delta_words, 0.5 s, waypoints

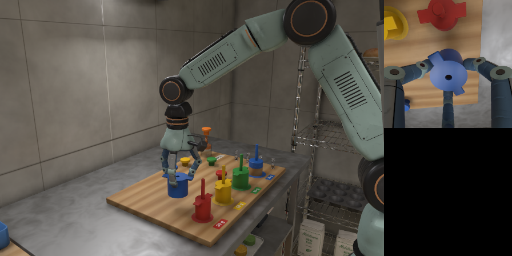R -38 360 790, 0 100 0, -96 0 -29, 53, tips 0 -33 146, 30 17 146, -30 18 146. Base. Camera 477, 0 26 97, 100 0 0

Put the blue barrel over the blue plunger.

R right 102 up 77 away 90 tipnear 1 ccw 28 close 15t500513497i484491494m517491494 B500500500
